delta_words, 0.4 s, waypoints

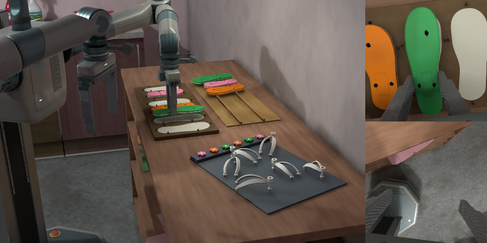R -230 503 1251, 0 100 0, -31 0 -95, 128. L -61 698 1807, 0 100 0, 24 0 -97, 45. Base. Camera 753, -1 38 92, 100 3 0

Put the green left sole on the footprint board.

R right 0 L left 1 down 4 tipaway 0 close 3 B500500500
